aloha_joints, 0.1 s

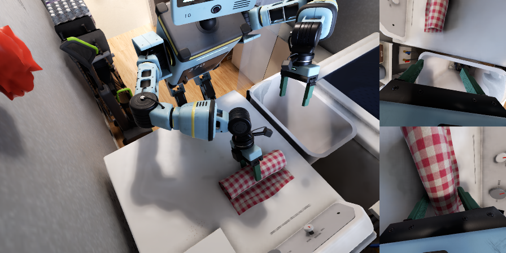R joints 133 30 -96 84 -106 73 -32, 685 -161 51, 53 0 -85, 85 -1 53, 70. L joints 153 30 -97 95 -78 76 -27, 567 89 177, 41 -21 -89, -91 1 -42, 90. Torso joints 363. Base. Camera 820 -438 776, -48 21 -85, 49 87 -6
[2.672, 0.528, -1.699, 1.655, -1.360, 1.320, -0.480, 0.82, 2.318, 0.520, -1.668, 1.465, -1.846, 1.282, -0.559, 0.64, 0.363, 0.000, 0.000, 0.000]

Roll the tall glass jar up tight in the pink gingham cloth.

[2.671, 0.528, -1.699, 1.654, -1.360, 1.319, -0.480, 0.82, 2.324, 0.508, -1.662, 1.434, -1.839, 1.284, -0.579, 0.64, 0.363, 0.000, 0.000, 0.000]
